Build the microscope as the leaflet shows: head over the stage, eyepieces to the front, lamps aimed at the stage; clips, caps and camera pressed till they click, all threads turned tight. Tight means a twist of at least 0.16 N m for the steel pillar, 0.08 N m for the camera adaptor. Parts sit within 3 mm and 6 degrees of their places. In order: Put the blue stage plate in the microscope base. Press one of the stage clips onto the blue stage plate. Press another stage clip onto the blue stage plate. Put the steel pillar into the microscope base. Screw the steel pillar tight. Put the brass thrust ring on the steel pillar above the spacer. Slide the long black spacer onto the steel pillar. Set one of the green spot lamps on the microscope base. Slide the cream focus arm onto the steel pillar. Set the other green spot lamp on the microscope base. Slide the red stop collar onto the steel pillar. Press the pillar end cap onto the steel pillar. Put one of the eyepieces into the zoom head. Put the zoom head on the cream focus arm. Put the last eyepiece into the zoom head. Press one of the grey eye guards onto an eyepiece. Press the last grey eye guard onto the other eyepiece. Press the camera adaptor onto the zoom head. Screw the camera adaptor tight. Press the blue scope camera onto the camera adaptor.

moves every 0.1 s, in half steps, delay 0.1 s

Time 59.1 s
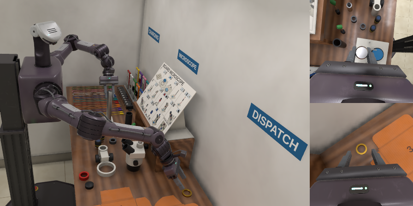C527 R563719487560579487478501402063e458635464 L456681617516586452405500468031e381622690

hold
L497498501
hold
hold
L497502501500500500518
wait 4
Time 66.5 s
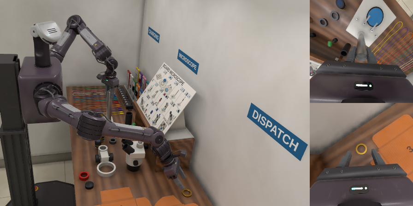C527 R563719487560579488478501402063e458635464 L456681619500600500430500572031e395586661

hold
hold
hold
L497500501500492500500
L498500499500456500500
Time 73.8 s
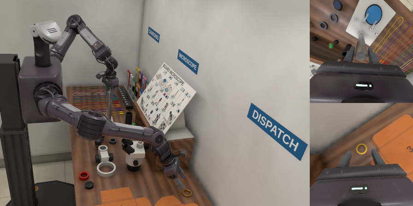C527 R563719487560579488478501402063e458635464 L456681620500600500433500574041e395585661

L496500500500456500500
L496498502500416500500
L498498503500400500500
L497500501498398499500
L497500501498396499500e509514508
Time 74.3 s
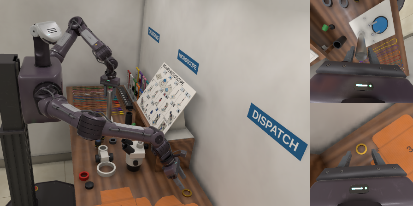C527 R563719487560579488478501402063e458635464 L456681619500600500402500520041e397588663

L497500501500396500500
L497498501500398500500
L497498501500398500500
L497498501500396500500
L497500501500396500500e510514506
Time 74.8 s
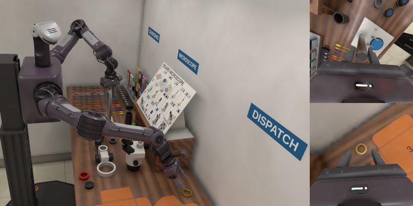C527 R563719487560579488478501402063e458635464 L456681619500600500430500429041e399593667

L496500502500398500500e506506501
L497498501500398500500e500496496
L497498501500396500500
L497500501500396500500e508508503
L497500501500396500500e502496497
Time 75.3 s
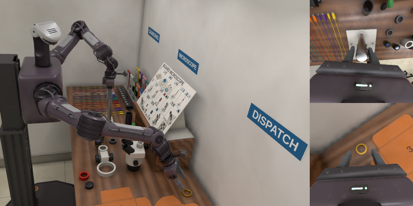C527 R563719487560579488478501402063e458636464 L456681619500600500522500402041e400594668

L496500502500398500500e501494494
L497498501500398500500
L497498501500396500500e502498497
L497500501500396500500e501494494
L497500501500398500500
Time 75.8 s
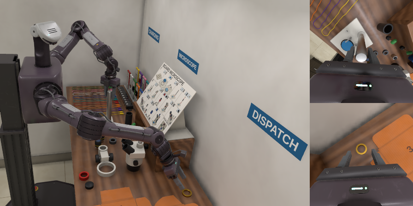C527 R563719487560579488478501402063e458635464 L456681619500600500594500465041e400594668

L496500502500398500500e504498498
L498498503500396500500e500494493
L497498501500396500500
L496500500500398500500e506504499
L497500501500398500500e501492494
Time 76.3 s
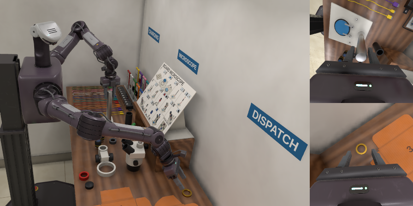C527 R563719487560579488478501402063e458636464 L456681619500600500580500560041e400595668

L497498501500404500500
L496498502500440500500
hold
hold
L497500501500500500475
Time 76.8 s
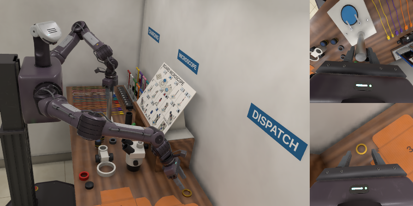C527 R563719487560579488478501402063e458635464 L456681619500600500536500593041e400595668

hold
hold
hold
hold
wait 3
L498498503501544498500e498490492
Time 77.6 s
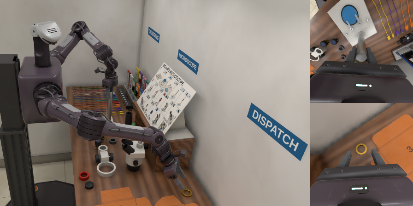C527 R563719487560579488478501402063e458635464 L455681619500600500536500593031e400595668

L498498503501588498500
L498498503501602498500e496484488
L498498503498604499500
L498498503498604499500e495484485
L498498503498604499500
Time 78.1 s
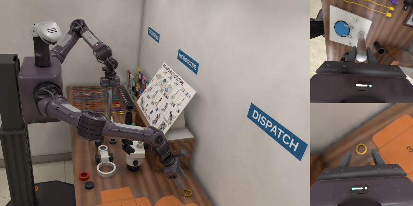C527 R563719487560579488478501402063e458635464 L456681619500600500596500527031e398591665

L498498503500604500500
L498498503500604500500e494482482
L498498503500604500500
L498498503500604500500e503496495
L498498503500604500500
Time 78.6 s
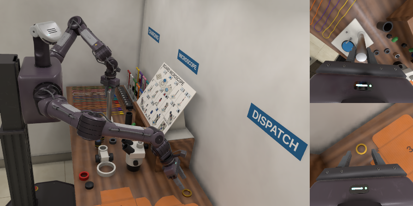C527 R563719487560579488478501402063e458635464 L456681619500600500575500434031e397588663

L498498503500604500500
L498498503500604500500e504504500
L498498503500604500500
L498498503500604500500e506504501
L498498503500602500500
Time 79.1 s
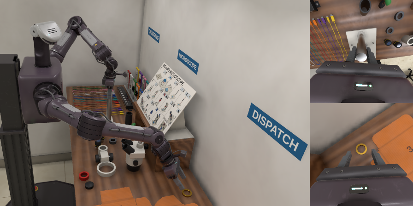C527 R563719487560579488478501402063e458635464 L456681619500600500485500401031e397588663

L498498503500602500500
L498498503500604500500e506502499
L498498503500604500500
L498498503500604500500e505500496
L498498503500602500500e506502499
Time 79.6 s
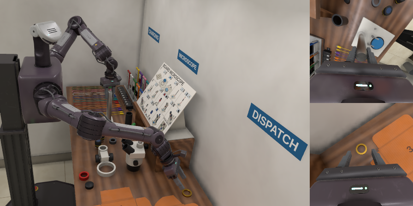C527 R563719487560579488478501402063e458635464 L456681619500600500413500450031e396587663

L498498503500602500500
L498498503500604500500e505500496
L498498503500604500500
L498498503500604500500
L498498503501596498510
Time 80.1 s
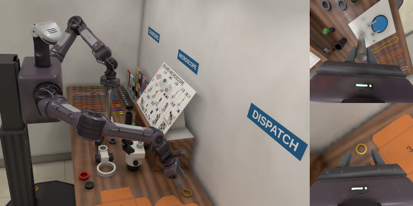C527 R563719487560579488478501402063e458635464 L456681619500600500411500546031e396587662

L498498503500558500500
L498498503500520500500
hold
L496500502500492500500
L497500501500454500500
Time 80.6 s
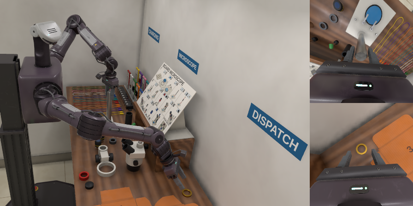C527 R563719487560579488478501402063e458635464 L456681619500600500433500574041e395585661

L497498501500416500500
L497498501500400500500
L497500501500398500500
L497500501500398500500e513514510
L497498501500396500500
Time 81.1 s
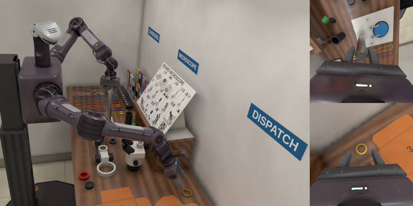C527 R563719487560579488478501402063e458635464 L456682619500600500400500491041e398590665

L497498501500396500500
L497500501500396500500
L497500501501398498500e508512505
L497500501501398498500
L497498501500396500500
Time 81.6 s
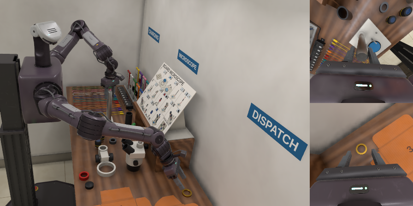C527 R563719487560579488478501402063e458635464 L456681619500600500445500417041e400593667

L496498502498396499500e501500498
L496500502498398499500e499492494
L497498501500398500500
L497500501500396500500e505500496
L499500502500396500500e501496494
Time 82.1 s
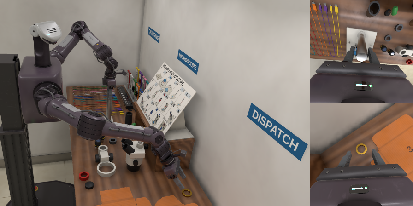C527 R563719487560579488478501402063e458635464 L456681619500600500540500409041e400595668

L497498501500398500500
L497498501500398500500e506502499
L496500502500396500500e501494494
L497500501500396500500
L497498501500398500500e504500498
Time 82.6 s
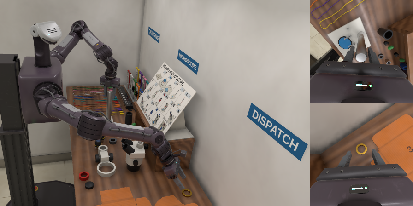C527 R563719487560579488478501402063e458635464 L456681619500600500599500484041e400594668

L496500502498398499500e499494494
L497500501500396500500
L497498501500396500500e507502497
L497498501500398500500e499494494
L496498502500404500500
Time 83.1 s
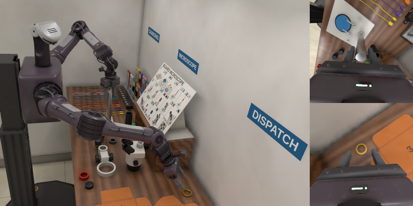C527 R563719487560579488478501402063e458635464 L456681619500600500567500574041e400594668

L496500502500440500500
hold
hold
L497498501498500499474
hold
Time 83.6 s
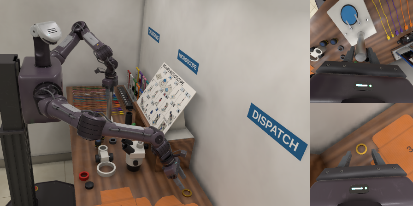C527 R563719487560579488478501402063e458635464 L456681619500600500536500593041e400595668

hold
hold
hold
hold
hold
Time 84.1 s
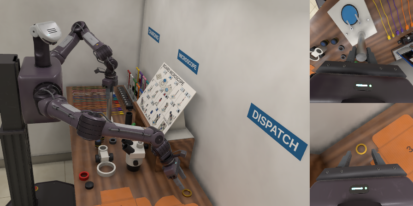C527 R563719487560579488478501402063e458635464 L455681619500600499536500593032e400595669

hold
L498500503500544500500e502488489
L498500503500588500500
L498500503501602498500
L498500503501604498500e496484483
L498500503501604498500
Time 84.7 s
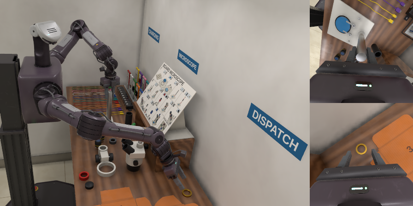C527 R563719487560579488478501402063e458635464 L455681619500600499584500554032e399593667

L499500502501604498500
L499500502501604498500e497482482
L498500503501604498500
L498500503501602498500
L498500503501602498500e501496494
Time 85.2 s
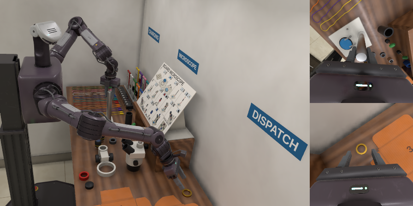C527 R563719487560579488478501402063e458635464 L456681619499600500591500458032e397588663

L498500503501604498500
L498500503499604497500e503502499
L498500503499602497500e505504503
L498500503499602497500
L498500503499604497500e504504500
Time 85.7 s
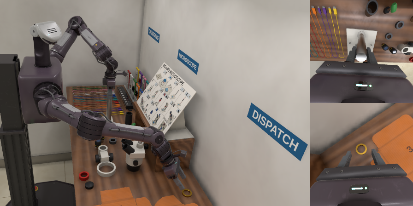C527 R563719487560579488478501402063e458635464 L456682619500600500515500401032e397587663

L498500503498604499500
L498500503498604499500
L498500503498602499500e503506502
L498500503498602499500
L498500503498604499500e506506506
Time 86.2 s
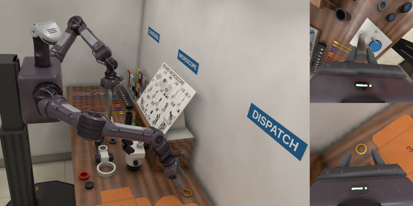C527 R563719487560579488478501402063e458636464 L456682619500600500419500442032e396587662

L498500503498604499500
L498500503500602500500e504500498
L498500503500602500500e505506503
L498500503500604500500
L498500503500604500500
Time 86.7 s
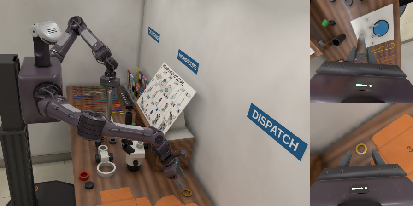C527 R563719487560579488478501402063e458635464 L456682619500600500407500536032e396587662

L498500503500596500500
L498500503500560500500
L498500503500522500500
hold
hold
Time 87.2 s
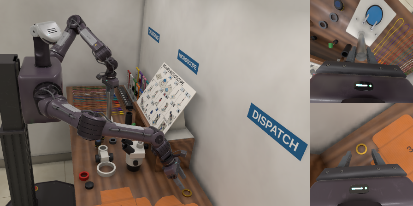C527 R563719487560579488478501402063e458635464 L456682619500600500432500573031e396585661

L496500502500504500518
hold
hold
hold
hold
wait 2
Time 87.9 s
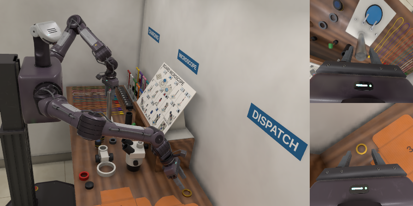C527 R563719487560579488478501402063e458635464 L456682619500600500433500574049e396585661

hold
L497498501
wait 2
R504518500
R513540501498498499500
R522546499
R525540497
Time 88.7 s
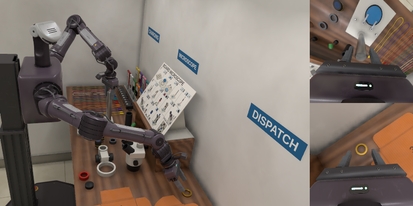C527 R564724487560579487479501402063e460637466 L456682619500600500433500574049e396585661

R522532495
R517522496
hold
R499500502500500500500
hold
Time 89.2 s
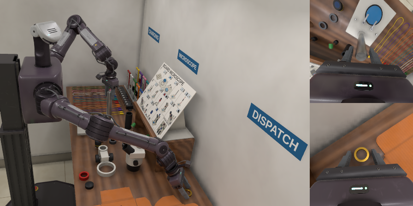C527 R570732486560579487479500402063e464642472 L456682619500600500433500574049e395585661

R497496501500500500469
R497496501
hold
hold
hold
hold
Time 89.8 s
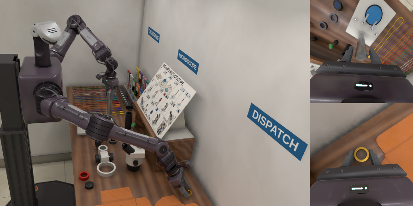C527 R570732486560579488479500402047e464642472 L456682619500600500433500574049e395585661

hold
hold
R497470501 L497470501
R497438501 L498440499501496498500
R497412501 L499422490503476495500
R494398501 L503422480505450492512
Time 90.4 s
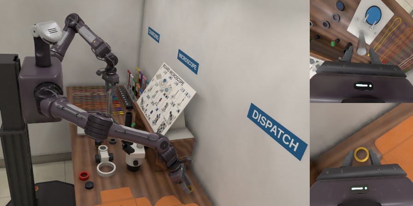C527 R570721486560579488479501402047e462637469 L456671618502600501427500568049e391582659

R497392501e492456495 L509446466507428488500
R500392500 L515476457508414484500
R498394503499498502500 L516500458505410480500e535496463
R491394506500496500500 L514510462505408477500
R476398516500488500500 L511518467501408475500
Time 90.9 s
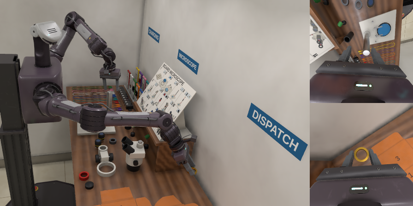C527 R570694486560579488480500402047e459628467 L460664609511599512401511505061e395579652

R455406526500482500500 L512522472499410471500
R437420536498478499500 L514526481496410469500e530498460
R425436545500476500500 L517530487495412466500e526496455
R415450549500472500500 L519532493493412465500e534510465
R412458551500470500500 L520534498490414463500e529506461
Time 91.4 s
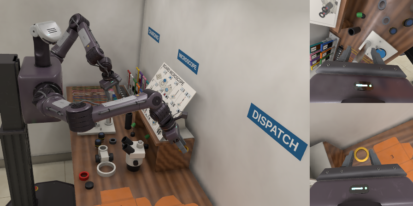C527 R555672495562578500500500400047e450623458 L465672602523594525438534429061e404580641

R411466555501468503500 L521534504488416459500e526506462
R407470558501466503500 L521536508487416457500e533516469
R407474562500464500500 L520538513485418456500e528512463
R410472564500464500500 L523538517482420453500e528514463
R413472568499464502500 L523540519480420450500e537526474
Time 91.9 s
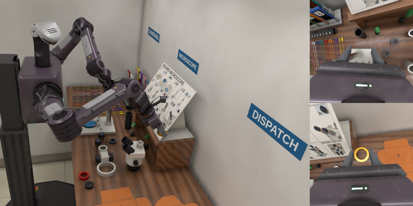C527 R530663510559578519531500405047e439628449 L471682604534586537523531408061e412582632

R416472575501462503500 L526546526479426451500e545538481
R423472582502462501500 L531558533484444462500
R427470587500464500500 L533566537489462472500
R432468590500464500500 L529556532493480484500
R437466593502464501500 L519540526e524534510
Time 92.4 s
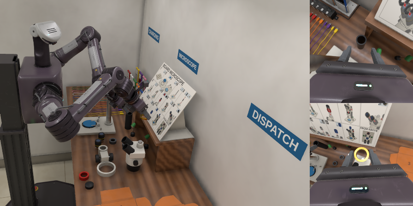C527 R508654533548579539564499423047e438625448 L481699612541579546574500433061e425594628

R442466596502466501500e524458526 L508520514e514522511
R449466598500468500500e525450535
R456466597500470500500e530450542 L497498501
R461466596502474501500e533452549
R467466595502478501500
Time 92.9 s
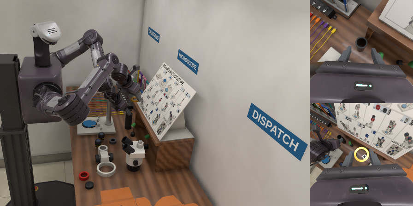C527 R496646557535579550582500443047e443615456 L483702614542579545574499433061e426597629

R472470591500480500500
R478476573500484500500
R483480553501490498500
R489488526
R494496506
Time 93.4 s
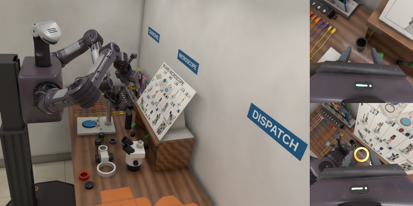C527 R490640577527579555590500456047e451605469 L483702614542579545574500433061e427597629

hold
hold
hold
hold
L506516513
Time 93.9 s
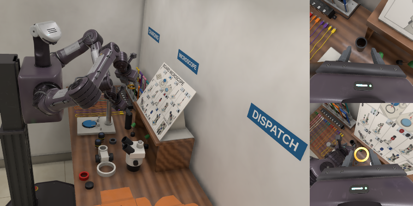C527 R490640577527579555590500456047e451604469 L483702614542579545574500433061e427597629

L514532523502500501500
L519536526
L518536523
L516530519e515532517
L509522515e514534523
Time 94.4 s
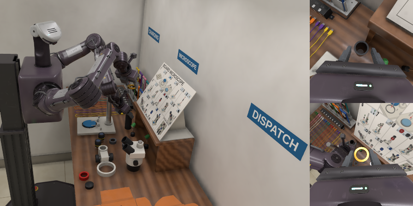C527 R491640577527579555590500456047e451604469 L487711620541579546574501433061e430602630

L504512509e508522517
hold
hold
L497498501500500500467
L497498501
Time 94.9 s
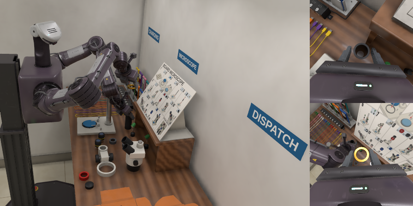C527 R490640577527579555590500456047e451605469 L489713621541579546574501433061e432607634

hold
hold
hold
hold
hold
hold
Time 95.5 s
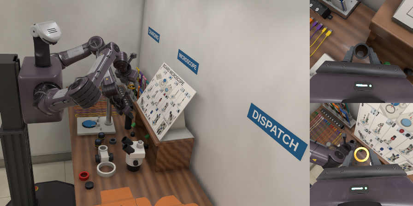C527 R490640577527579555590500456047e451604469 L489713621541579546574501433043e432607634

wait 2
L486476489
L472452473
L462430462
L458416457e466442479
L457406464e446418462
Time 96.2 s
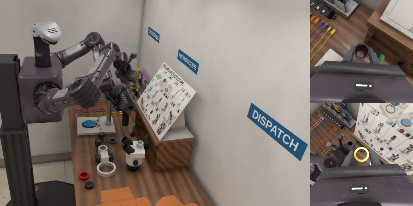C527 R490640577527579555590500456047e451605469 L483702615541579546574500433043e429601633

L459402472e433416463
L464398482500498500500e424422474
L469396493e424436493
L473394502e430452510
L474394507e435464518
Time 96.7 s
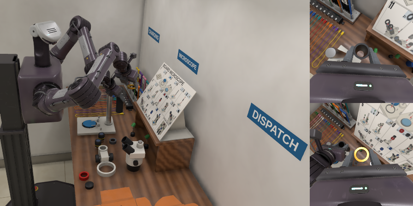C527 R490640577527579555590500456047e451604470 L473674609541579546574500433043e410580626

L475394513500498500500e435468521
L474396519e438474520
L466406524e436476519
L460424530e424476509
L459456531e434484511
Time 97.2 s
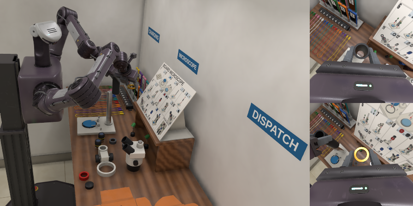C527 R490640577527579555590500456047e451604469 L465645614541579546575500434043e385569633

L459486531e457496523
L464506527
L473516521
L484512511
hold
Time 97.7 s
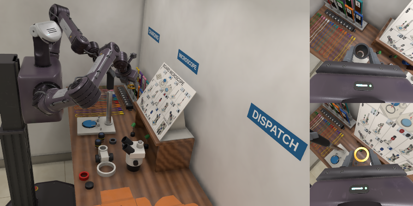C527 R490640577527579555590500456047e451604470 L457645620541579546575500434043e378569638

hold
hold
hold
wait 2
L498514503
L500528504
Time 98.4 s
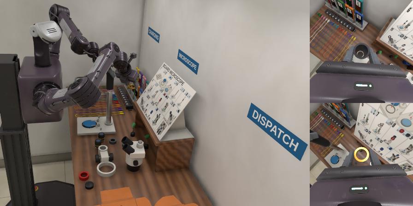C527 R490640577527579555590500456047e451604469 L457646620541579547575500434043e379569639

L498528503502500501500
L497520501
L498516499
L497514501
L496510502
